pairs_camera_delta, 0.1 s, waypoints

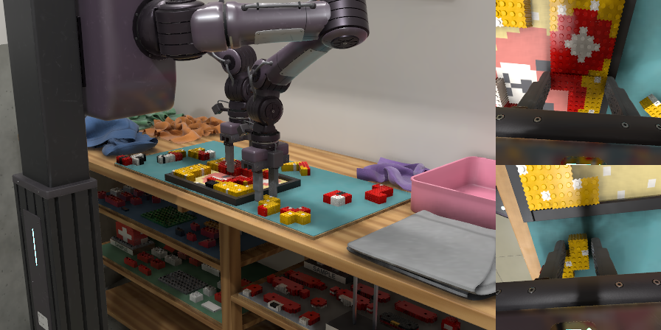R 43 71 1571, 2 96 28, 75 -20 63, 34. L -16 -1 1790, 2 96 28, 74 -20 64, 70. Base. Camera 538, -2 -96 -28

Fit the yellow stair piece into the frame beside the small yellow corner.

R: position x=+0 y=+0 z=+0 rotation rx=-0.3 ry=+0.4 rz=+0.3 grip=-34 | L: position x=+0 y=+1 z=+0 rotation rx=-0.1 ry=-0.4 rz=-0.3 grip=+6 | base forward=+0 left=+0 turn_left=+0.0
